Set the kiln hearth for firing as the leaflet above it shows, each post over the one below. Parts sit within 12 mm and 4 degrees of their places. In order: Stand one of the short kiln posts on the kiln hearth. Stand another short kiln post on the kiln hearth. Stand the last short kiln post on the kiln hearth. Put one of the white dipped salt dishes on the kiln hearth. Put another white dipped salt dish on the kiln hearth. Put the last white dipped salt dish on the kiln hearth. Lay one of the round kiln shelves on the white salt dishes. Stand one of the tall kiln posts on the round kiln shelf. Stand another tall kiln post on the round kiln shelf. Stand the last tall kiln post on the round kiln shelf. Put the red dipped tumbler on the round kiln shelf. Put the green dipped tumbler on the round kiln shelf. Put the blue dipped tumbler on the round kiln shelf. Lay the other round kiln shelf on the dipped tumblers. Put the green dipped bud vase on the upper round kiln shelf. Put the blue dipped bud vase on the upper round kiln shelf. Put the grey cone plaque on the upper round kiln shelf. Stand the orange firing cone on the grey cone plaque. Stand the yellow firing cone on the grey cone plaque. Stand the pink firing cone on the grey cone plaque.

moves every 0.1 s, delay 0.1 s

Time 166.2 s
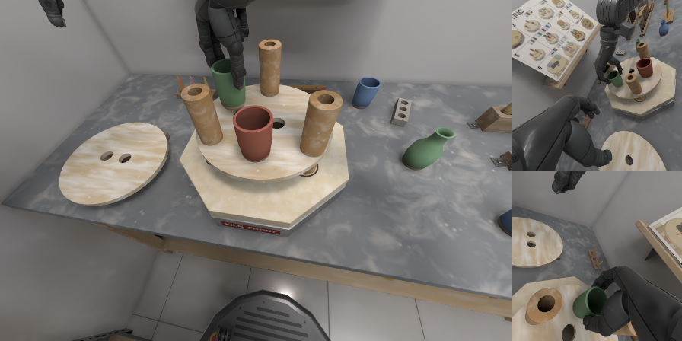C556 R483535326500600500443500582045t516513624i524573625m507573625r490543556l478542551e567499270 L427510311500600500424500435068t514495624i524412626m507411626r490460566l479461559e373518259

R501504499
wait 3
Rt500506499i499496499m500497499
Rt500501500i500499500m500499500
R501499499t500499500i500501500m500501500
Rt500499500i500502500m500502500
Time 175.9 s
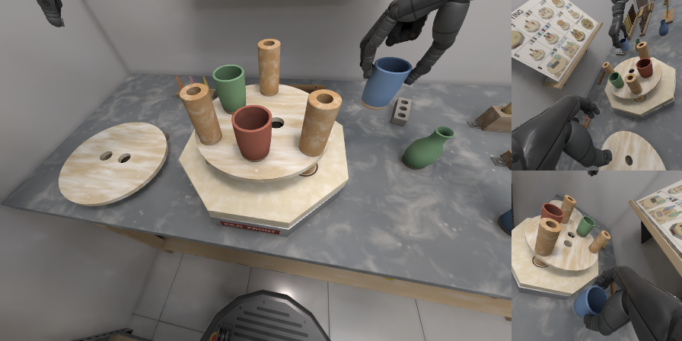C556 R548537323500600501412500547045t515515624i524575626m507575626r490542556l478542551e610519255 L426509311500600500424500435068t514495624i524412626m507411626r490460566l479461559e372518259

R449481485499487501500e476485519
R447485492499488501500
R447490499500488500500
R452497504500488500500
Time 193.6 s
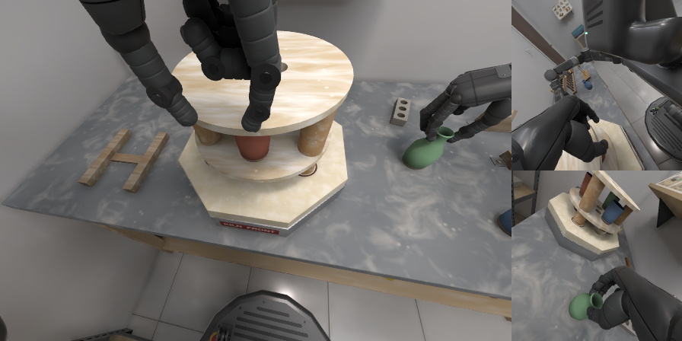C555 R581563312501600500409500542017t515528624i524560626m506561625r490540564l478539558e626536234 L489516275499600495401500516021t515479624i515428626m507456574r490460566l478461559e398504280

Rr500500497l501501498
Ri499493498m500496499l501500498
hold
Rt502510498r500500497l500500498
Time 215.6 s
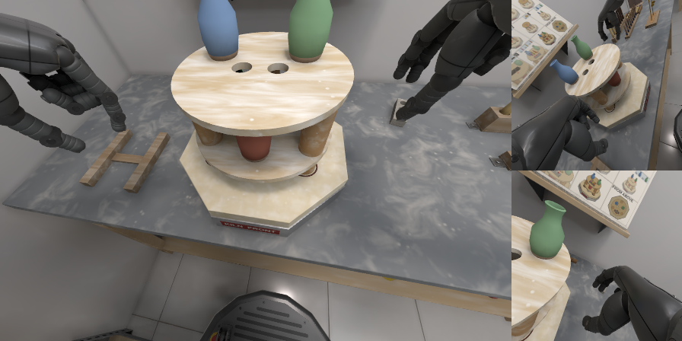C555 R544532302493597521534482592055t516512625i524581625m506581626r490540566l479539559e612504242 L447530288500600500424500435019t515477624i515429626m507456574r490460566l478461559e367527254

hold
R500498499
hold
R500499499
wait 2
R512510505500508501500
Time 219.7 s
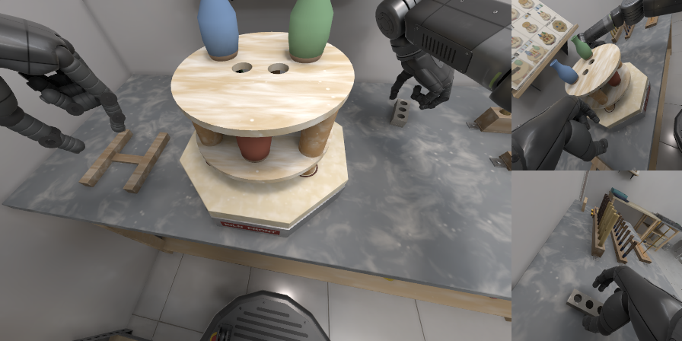C555 R591571353511597520587500451055t516512625i524581625m506581626r490540566l479539559e579528279 L447530287500600500424500435019t515477624i515429626m507456574r490460566l478461559e367527253

R501499498
hold
hold
R501508498t499505500i500495500m500494500
R501517497e503506500
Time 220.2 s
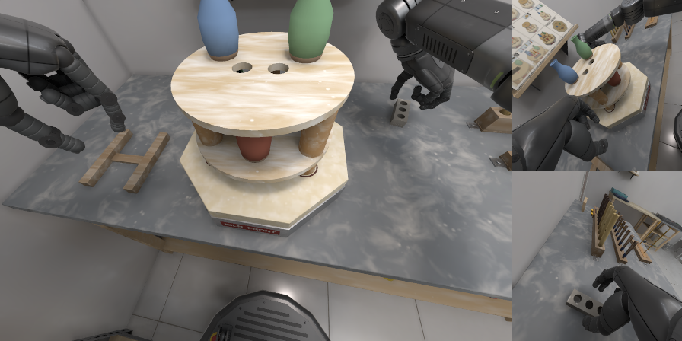C555 R591571353511597520587500451054t516512625i524581625m506581626r490540566l479539559e579528279 L447530287500600500424500435019t515477624i515429626m507456574r490460566l478461559e367527253

R501523497i500495500m500494500
R501520498t500504500i500495500m500494500
R501513499t500505500i500495500m500494500
Ri500495500m500494500
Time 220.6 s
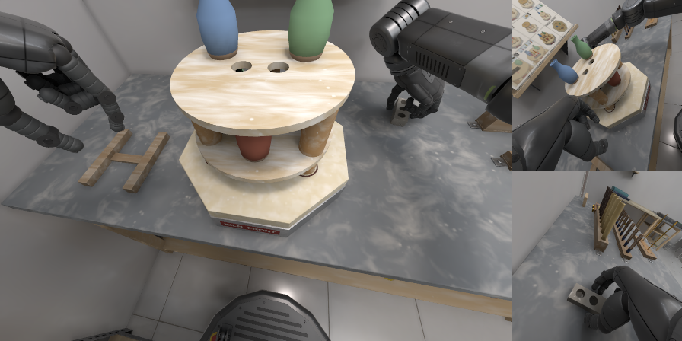C556 R591580352511597520587500451041t515517625i524574625m506573626r490540566l479539559e581531278 L447530287500600500424500435019t515477624i515429626m507456574r490460566l478461559e367526253

Rt500505500i500495500m500494500
Rt500506500i500495500m500494500
Rt500506500i500495500m500494500
Rt500501499i500495500m500499499
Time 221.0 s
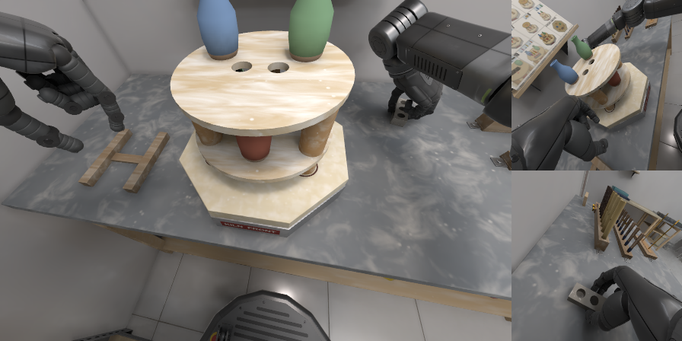C555 R591580352511597520587500451031t515522625i524569625m506567626r490540566l479539559e581532278 L447530287500600500424500435019t515477624i515429626m507456574r490460566l478461559e367527253

Rt500504499i500499500m500498499
Rt501510498i499498499m500496498r500500499l500500499
Rt501516497i499496499m500493498r500500497l500500498
Rt501518496i499493498m500491497l501500497
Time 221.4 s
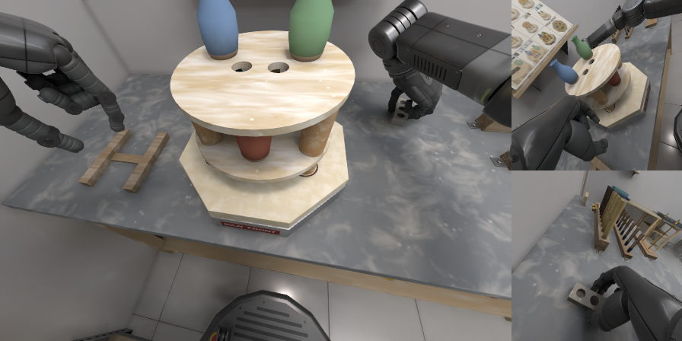C555 R591580352511597520587500451028t515523625i524567625m506567626r490540565l479539559e581532278 L447530287500600500424500435019t515477624i515429626m507456574r490460566l478461559e367527253

Rr500500497
Rr500500497l501501497
hold
Rr500500497l500500498
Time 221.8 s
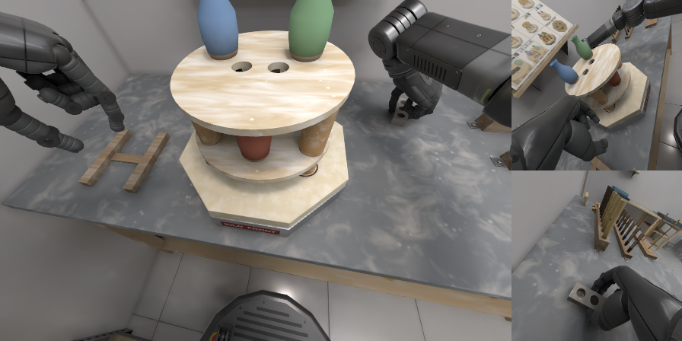C555 R591580352511597520587500451027t515524625i524567625m507566626r490540562l479540555e581532278 L447530287500600500424500435019t515477624i515429626m507456574r490460566l478461559e367527253

Rr500500497l500500498
hold
R500498498500499500500r500501497l500501498
R500494498500497500500
R500488497500495500500
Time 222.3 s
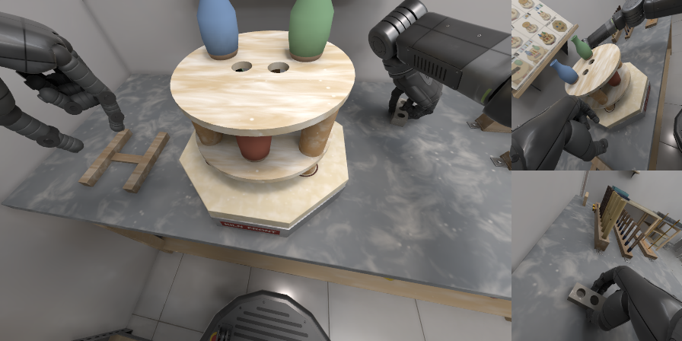C556 R591580352511597519587500451027t515524625i524567625m507566626r490540558l479540553e581531278 L447530287500600500424500435019t515477624i515429626m507456574r490460566l478461559e367526253

R499485494501491500500r499501499l500501499
R498486490501487501500
R495486485500484501500
R493485480500482500500r500502499
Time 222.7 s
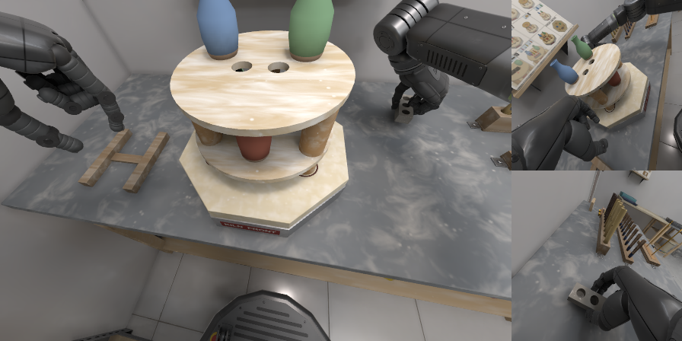C556 R590576350509597521592500462027t515524625i524567625m507566626r490542557l478541551e587528275 L447530287501600500424500435019t515477624i515429626m507456574r490460566l478461559e367526253

R490484475500481500500e530486477
R490484472500480500500e529485475
R488484471500481500500e526487475
R487483470500481500500e524489475
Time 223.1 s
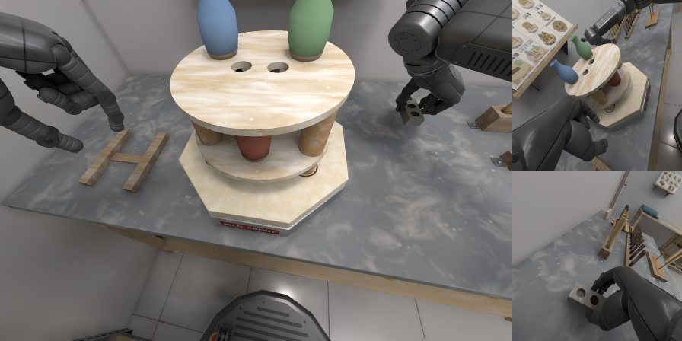C556 R587571343504597523599500483027t515524625i524567625m507566626r490543556l478541551e600522266 L447530287500600500424500435019t515477624i515429626m507456574r490460566l478461559e367526253

R486483469500481501500
R485481469500481501500
R484481467500481500500
R483479467500480500500
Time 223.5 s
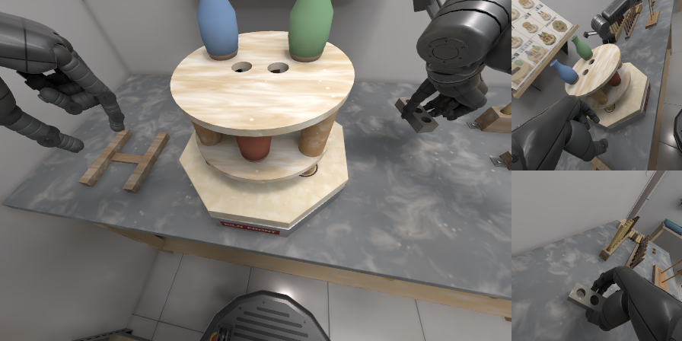C555 R581564330497597523599500513027t515524625i524567625m507566626r490543556l478541551e609519256 L447530287500600500424500435019t515477624i515429626m507456574r490460566l478461559e367527253

R482478466499480500500
R480477465499480500500e512490477
R478475465500481500500
R477474465500481501500
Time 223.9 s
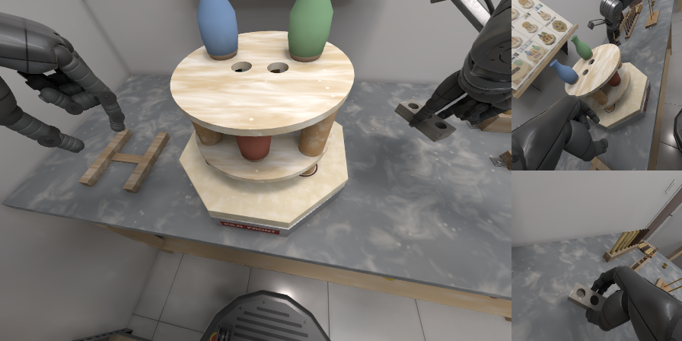C555 R574557318492597522593500537027t515524625i524567625m507566626r490543556l478541551e615516246 L447530287500600500424500435019t515477624i515429626m507456574r490460566l478461559e367527253

R475472466500481501500
R474470467500480500500
R471467469500481500500
R468464469499480500500e495482492
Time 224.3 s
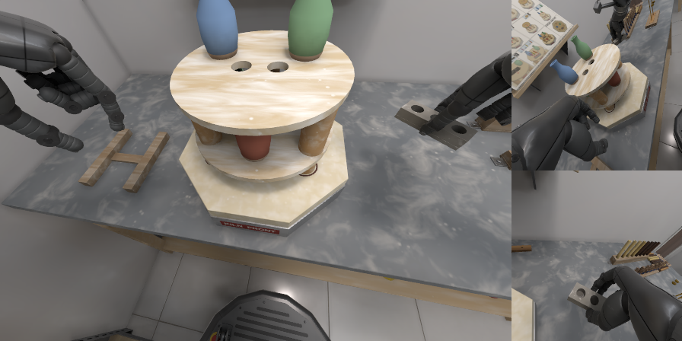C555 R563545303486597519578499563027t515524625i524567625m507566626r490543556l478541551e618512239 L447530287500600500424500435019t515477624i515429626m507456574r490460566l478461559e367527253

R465463473499481500500e493479495
R464462476500482500500
R462461481500483501500
R460460485500483501500
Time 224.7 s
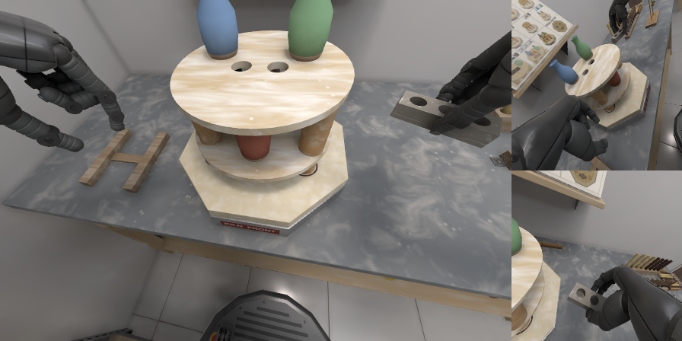C555 R550531291482597514559499581027t515524625i524567625m507566626r490543556l478541551e615504237 L447530287500600500424500435019t515477624i515429626m507456574r490460566l478461559e367527254

R459461490500484501500
R457462495500486500500
R455464500500487500500e468475515
R453467504500488500500e464476516
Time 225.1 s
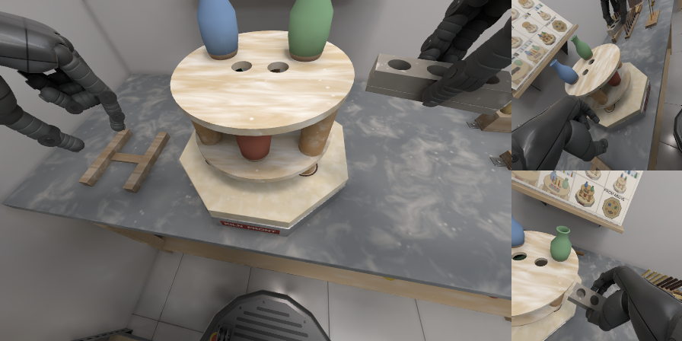C555 R533516287479597509540500592027t515524625i524567625m507566626r490543556l478541551e606495242 L447530287500600500424500435019t515477624i515429626m507456574r490460566l478461559e367527254

R452472508500489501500e462480517
R451478511500490501500t502516496i499493498
R449488514501492501500
R450500515501493501500
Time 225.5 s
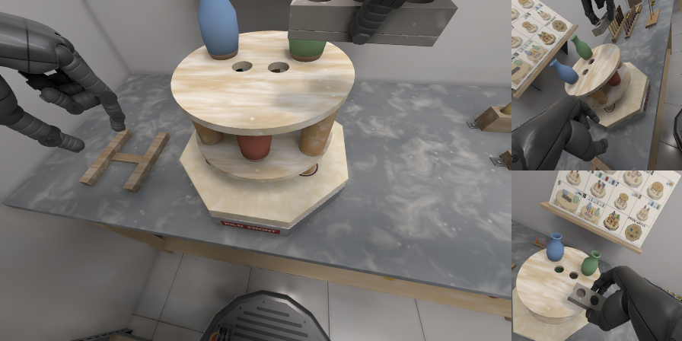C555 R514505290478597505525500597027t515524625i524567625m507566626r490543556l478541551e591487249 L447530287500600500424500435019t515477624i515429626m507456574r490460566l478461559e368527254

R460519513500495501500
R471531510500496501500
R485534505e494509512
R494528501
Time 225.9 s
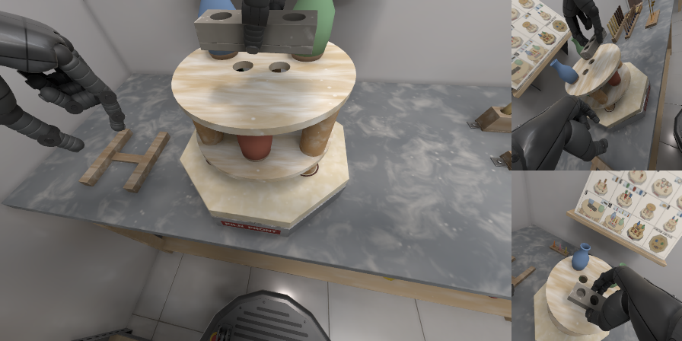C555 R497511295478597504517500599027t515524625i524567625m507566626r490543556l478541551e579487257 L447530287500600500424500435019t515477624i515429626m507456574r490460566l478461559e368526254

R500515499501500500500
hold
hold
hold
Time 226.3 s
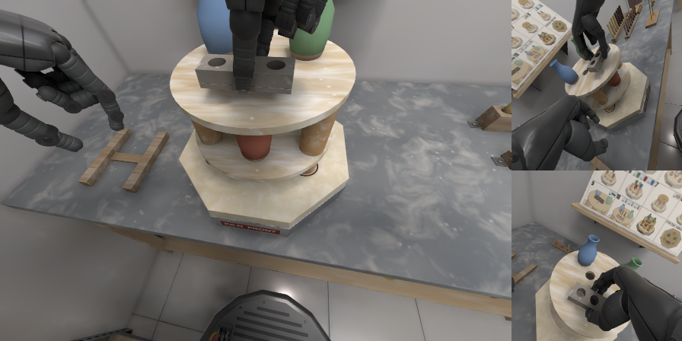C556 R495518296477597504516500599027t515524625i524567625m507566626r490543556l478541551e579489258 L447529287500600500424500435019t515477624i515429626m507456574r490460566l478461559e368526254

R501503501499500499500
R501507503498500498500
R500510503
R500510501
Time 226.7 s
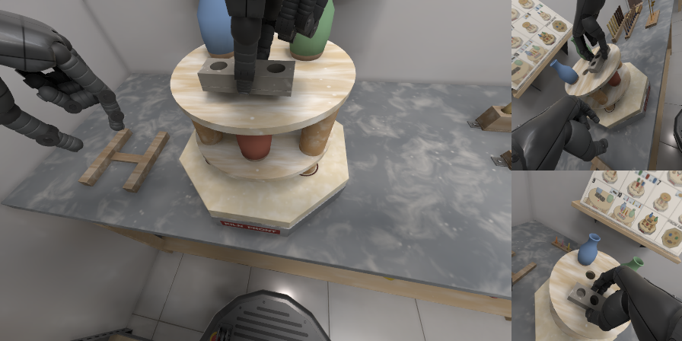C556 R495519296478598503516500599027t515524625i524567625m507566626r490543556l478541551e578489259 L447530287500600500424500435019t515477624i515429626m507456574r490460566l478461559e368526254

R501506499
hold
hold
R501498499500499500500
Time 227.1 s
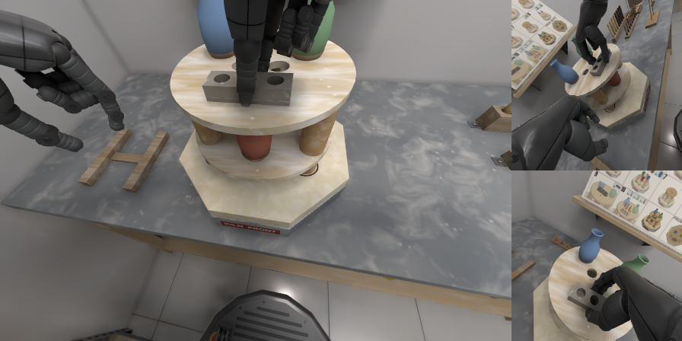C556 R495523297479598502516501599027t515524625i524567625m507566626r490543556l478541551e578490260 L447530287500600500424500435019t515477624i515429626m507456574r490460566l478461559e368526253

hold
hold
hold
R501499498t500508498i500496499m500496499 L498501508500497500500t500498499i500504499
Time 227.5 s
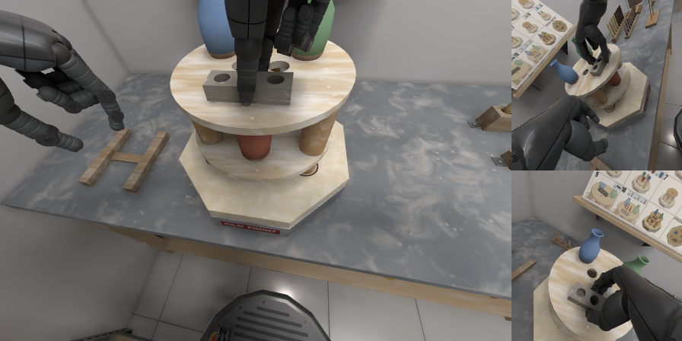C556 R495523297479598502515501599027t515524625i524567625m507566626r490543556l478541551e578490260 L447530287500600500424500435019t515477624i515429626m507456574r490460566l478461559e368526253

Rt500501500i500499500m500499500 L495504519500495500500t500494499i500508498m500500499r500500498l501500499
R500500499t500499500i500501500m500501500 L491509533500493500500t500499500i500503500m499500500r500501500l501500500
R500498500t500499500i500502500m500502500 L488511543500492500500t500496499i500504499m500500499r500500499
R501490499t500499500i500503500m500502500 L486513550500491499500t500502501i500497501m500500501r500500501l500500501
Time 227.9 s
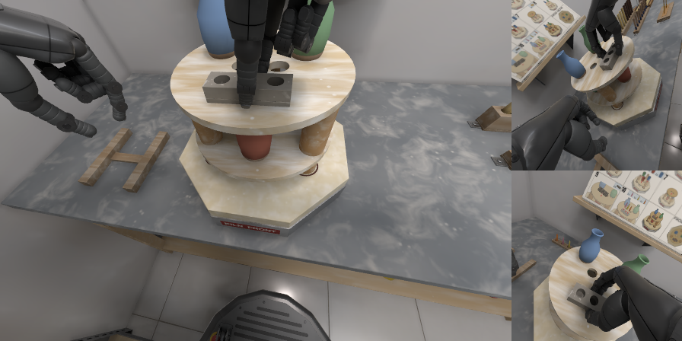C556 R494523297479598502515501599030t515522625i524568625m507568626r490543556l478541551e578491260 L444532297501600499429500430013t515474624i515434625m506457573r490460565l479461559e368527254

R502480498t500498500i500503500m500503500 L485514552500491499500
R507474497501494498500t500493500i500508500m500509500r500498503l500499502 L485514552500491500500
R515474497501488496500t500494500r500499503l500498505 L485514553500491500500e506499510
R528482496501484495500r500498507 L485514554500491500500
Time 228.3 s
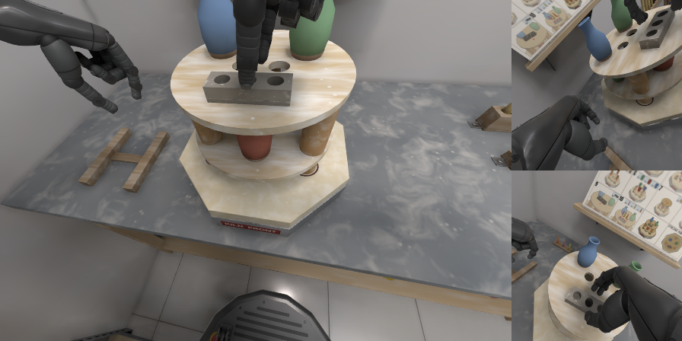C556 R496516297481598502510500599040t515518625i524574625m507574626r490542557l478541552e578489259 L438538318502600498438500422016t515475625i515432626m506457574r490460566l479461559e369530258

R538490494502482495500m500502499r500500504e535512490 L486514554501491499500
R545496493502481495500r500500502l501500502e541517488 L486514554501491499500
R548497492502481494500r500500502l501500502 L485513554501491500500
R548496492501482494500t500501500 L485512551501491500500
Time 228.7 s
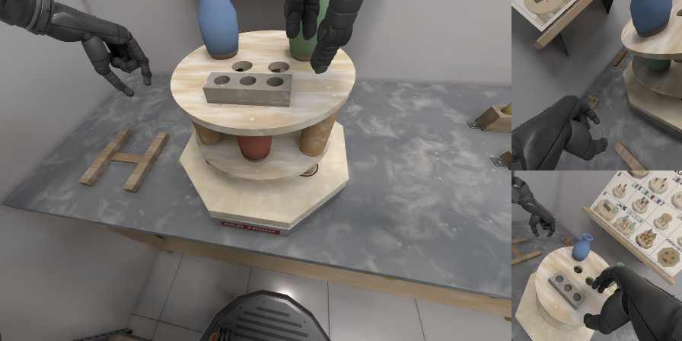C555 R511513295488599500486499599046t515516625i524577625m507577625r490542562l478539557e591494255 L432545340503600498448500415016t515475625i515432626m506457574r490460566l479461559e373529264

R548495492501481494500r500500502l500500502 L486513548500491499500
R543494493501482494500r500500502l500500502 L489510539501492499500
R538493493501483495500 L493506528501493500500
R527494494501486496500r500499501 L496502514501495500500
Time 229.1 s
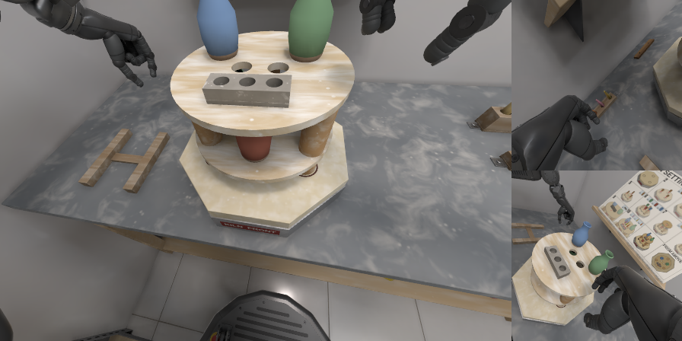C555 R528511293495600499464499593046t515516625i524577625m507577625r490541564l478539559e605502250 L426550356504600498457500410016t515475625i515432626m506457574r490460566l479461559e378529272

R517496496501490497500r500499501
R507498498501494498500
hold
hold
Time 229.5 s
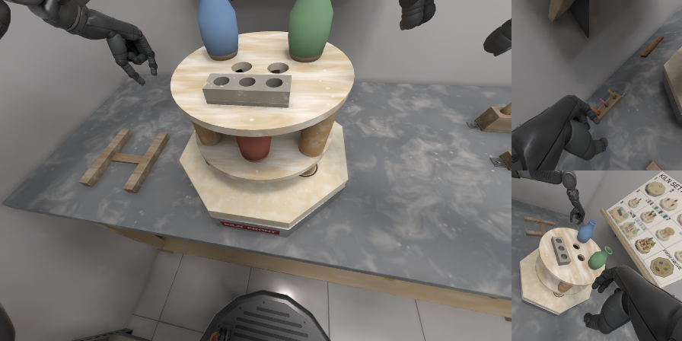C555 R536510292500600500450500586046t515517625i524577625m507578625r490540566l478539560e609506248 L425551360505600499461500408016t515475625i515432626m506457574r490460566l479461559e379529274

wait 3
L501498499
L502497499
hold
hold
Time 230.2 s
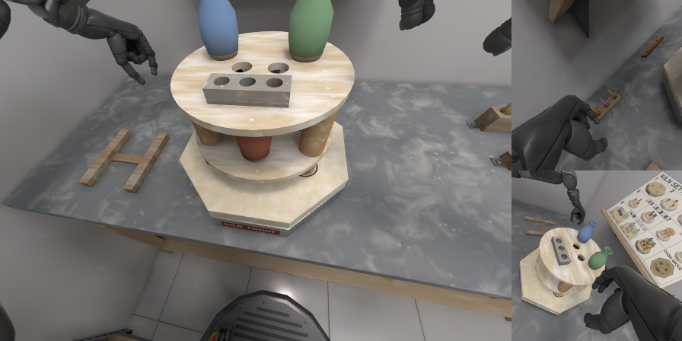C555 R536510292500600500450500586046t515517625i524577625m507578625r490540566l478539560e609506248 L425551360505600499461500408016t515475625i515432626m506457574r490460566l479461559e379529274

hold
B500499500
B500490500
B501477501
R505499498 B501466501
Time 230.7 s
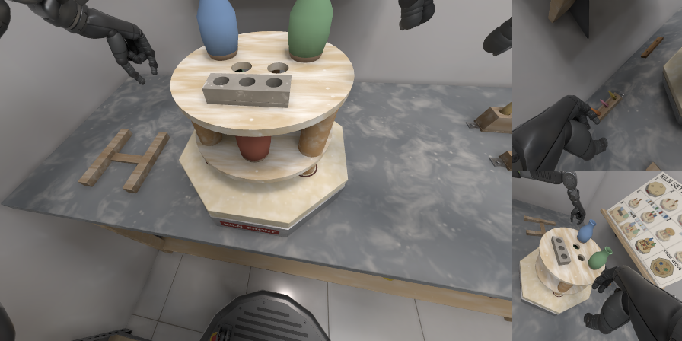C555 R536510292500600500450500586046t515517625i524577625m507578625r490540566l478539560e610506248 L426551360505600499461501408016t515475625i515432626m506457574r490460566l479461559e381529274

B501466501
B500475500
hold
hold
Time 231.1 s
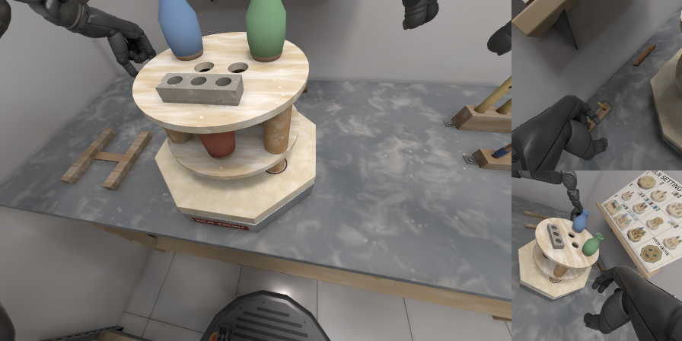C555 R536510292499600500450499587046t515517625i524577625m507578625r490540566l478539560e609506248 L426550360504600499461500408016t515475625i515432626m506457574r490460566l479461559e379529274

hold
hold
hold
hold
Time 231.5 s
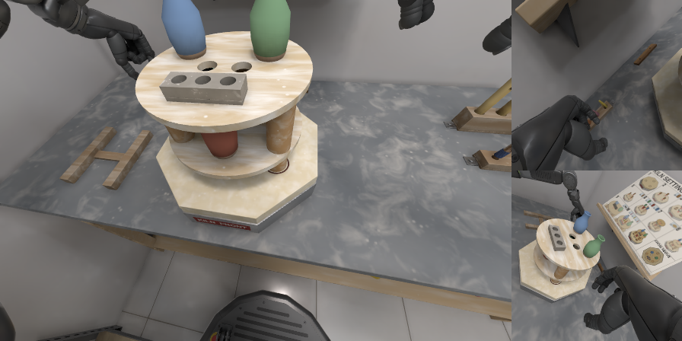C555 R535510292500600500450500586046t515517625i524577625m507578625r490540566l478539560e610506248 L426551360505600499461501408016t515475625i515432626m506457574r490460566l479461559e380529274

hold
hold
hold
hold
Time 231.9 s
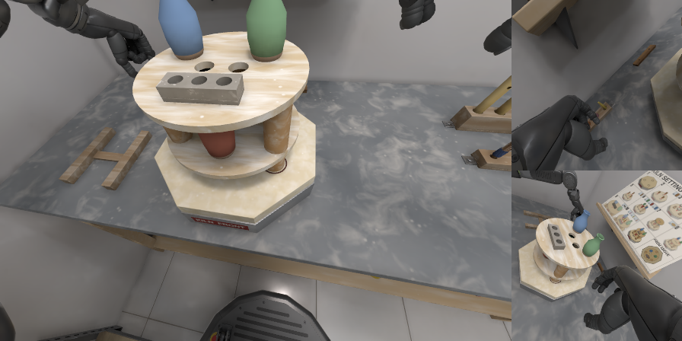C555 R536510292500600500450500586046t515517625i524577625m507578625r490540566l478539560e609506248 L426550360504600499461501408016t515475625i515432626m506457574r490460566l479461559e379529274

hold
L499500506500498500500
L496503515500496500500
L492507524500495500500
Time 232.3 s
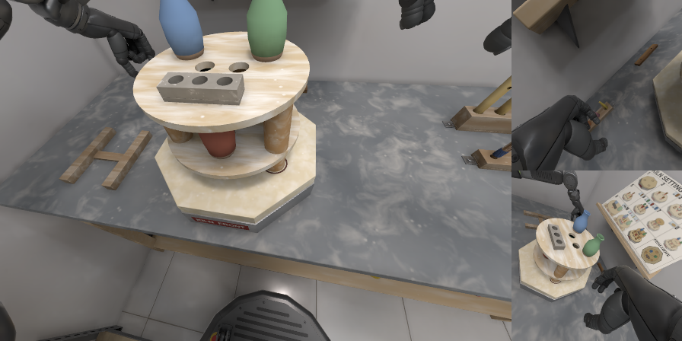C555 R536510292500600500450500586046t515517625i524577625m507578625r490540566l478539560e609506248 L425551362505600499462501407016t515475625i515432626m506457574r490460566l479461559e380529274

L488510530500494499500
L486512536500493499500
L485512540500493499500
L487511540500493500500
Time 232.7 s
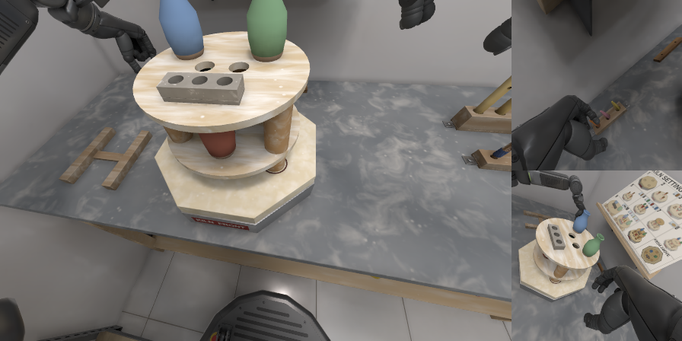C555 R536510292500600500450500586046t515517625i524577625m507578625r490540566l478539560e609506248 L420555375506600498470500404016t515475625i515432626m506457574r490460566l479461559e386530280

L490509537500494500500
L494506530501495500500
L497503522501495500500
L499500511
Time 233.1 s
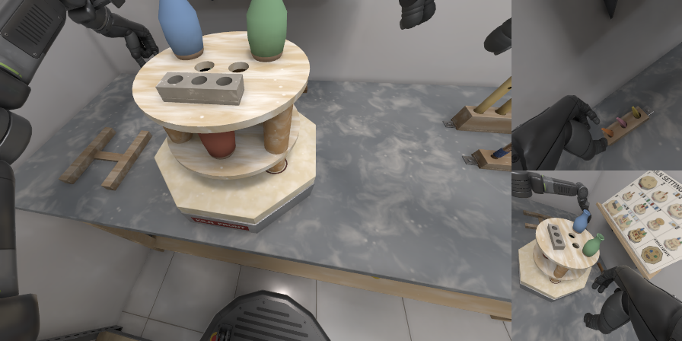C555 R536510292500600500450500586046t515517625i524577625m507578625r490540566l478539560e609506248 L416559389507600498478500402016t515475625i515432626m506457574r490460566l479461559e399530290

L500499503
L500498499
hold
hold
L501506499t500494500i500505500
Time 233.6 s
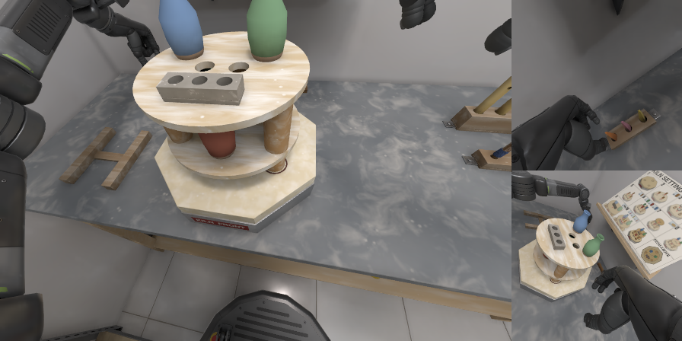C555 R535510292500600500450500586046t515517625i524577625m507578625r490540566l478539560e609506248 L415560391507600499480500402016t515475625i515432626m506457574r490460566l479461559e403530293

L501513499
L500518499t500498500i500501500
L500519499t501491498i501508498m500500499r500500499l500500499e498507501
L500520499t500499500i500501500m499500500r499500500l500501500e497507499
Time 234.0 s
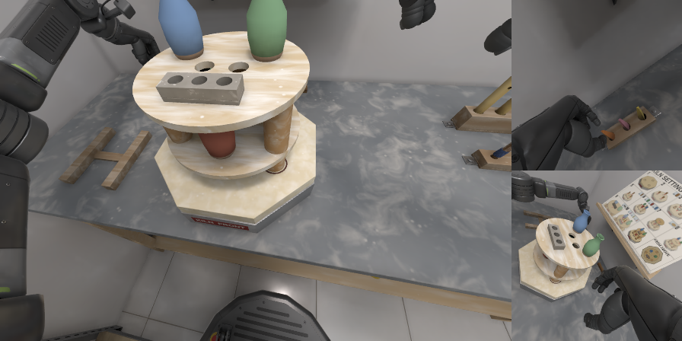C555 R536510292500600500450500586046t515517625i524577625m507578625r490540566l478539560e609506248 L415564391507600499480500402009t515470625i516436626m506457574r490460566l479461559e402532292

L501519498t500494498i500507498m500500499r500500499l500500499
L501519498t500491497i501510497m500500497r500500497l500500498
L501517499t499502500i499499500m500500501r500500501l500500501
L500510499i499495502r500500501
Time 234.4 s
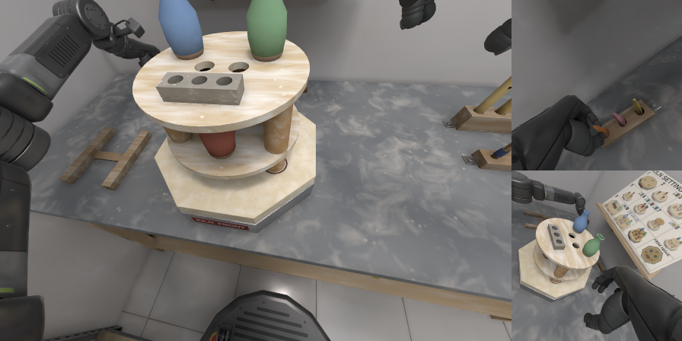C555 R536510292500600500450500586046t515517625i524577625m507578625r490540566l478539560e609506248 L415573391507600499480500402000t515464623i516443624m506457573r490460565l478461558e399535291

Lt500506502i499493502m500500502
Li499497501
L501497498t500501501i500499500l501500500
hold
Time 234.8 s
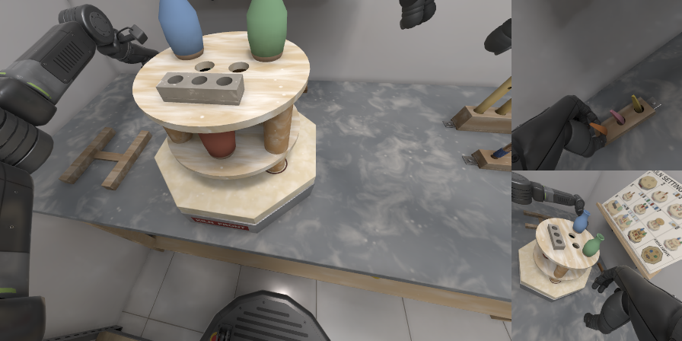C555 R536510292500600500450500586046t515517625i524577625m507578625r490540566l478539560e609506248 L415576392507600499480500402008t515470625i515437626m506457574r490460566l478461560e399537291

Lt500499500
hold
hold
hold
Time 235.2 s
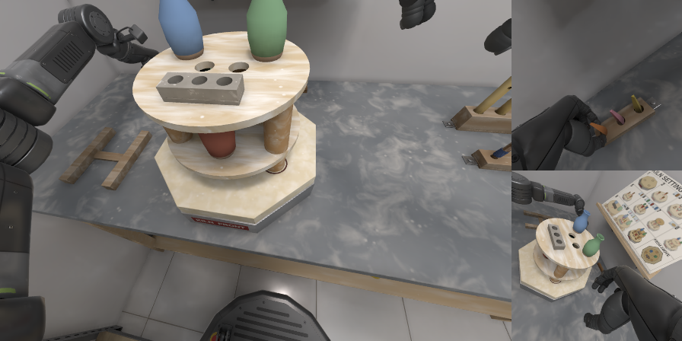C555 R536510292500600500450500586046t515517625i524577625m507578625r490540566l478539560e609506248 L415576391507600499480500402007t515469625i515437625m506457574r490460566l479461560e399537291

L501498498500501501500
L502498498
hold
hold
hold
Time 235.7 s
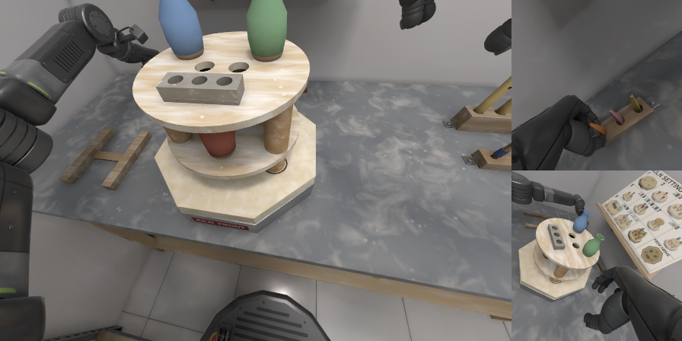C555 R536510292500600500450500586046t515517625i524577625m507578625r490540566l478539560e609506248 L415576391506600499479500402007t515469625i515437625m506457574r490460566l479461560e399537291

Lt500494500i500505500
hold
Lt500494500i500505500
Lt500494500i501506500
Lt501496499i501504499m500500499l500500499
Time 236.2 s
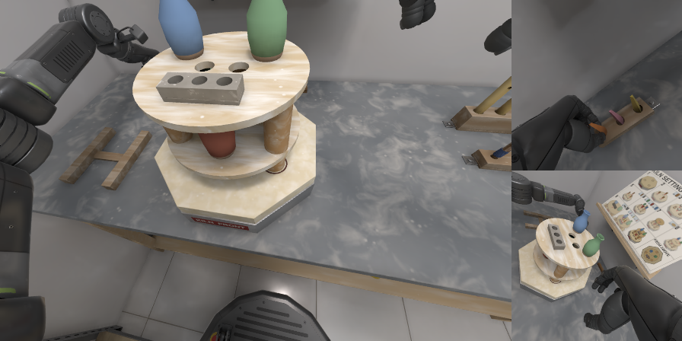C555 R536510292500600500450500586046t515517625i524577625m507578625r490540566l478539560e609506248 L416576391506600499479500402001t515465625i516441626m506457574r490460566l479461560e399537291

Lm500500498r500500498l500500498
Lm500500497r500500497
Lt500496498m500500497l500500498
Lr500499498l500499498
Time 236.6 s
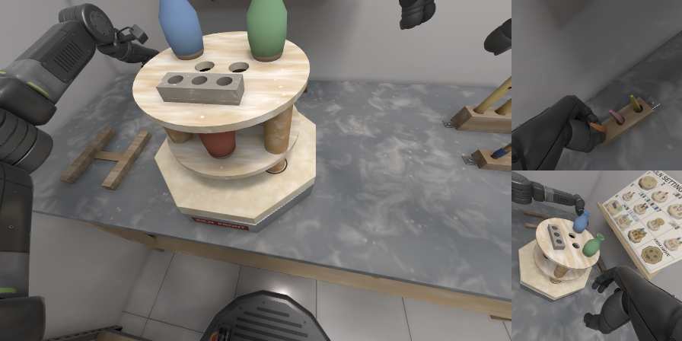C555 R536510292500600500450500586046t515517625i524577625m507578625r490540566l478539560e609506248 L415576391506600499479500402000t515464625i516442626m506456572r490460564l479461558e399537291

hold
hold
Lt500497499i500503499m500500499
Lt500499500i500501500m500500499
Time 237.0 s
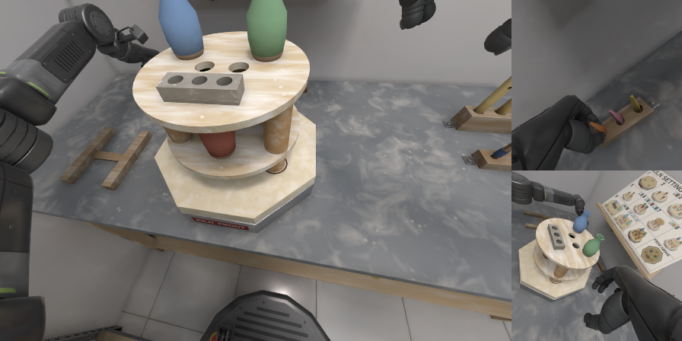C555 R536510292500600500450500586046t515517625i524577625m507578625r490540566l478539560e609506248 L416576391506600499479500402000t515464624i516442626m506456571r490459562l478460556e399537291

Lt500501500i500499500m500500501
Lt500501500i500498500m500500501
Lt500502500i500498500
Lt500503500i500497500
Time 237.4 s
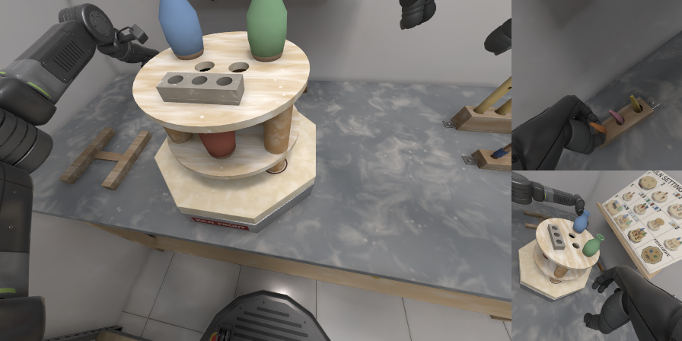C555 R536510292500600500450500586046t515517625i524577625m507578625r490540566l478539560e609506248 L416576391506600499479500402002t515465625i516441626m506456571r490459562l478460556e399537291

Lt500504500i499497500r500500501l500500501
Lm500500502r500500502
Ll500501502
Lm500500502r500500502l501501502
Lm500500502l500500501
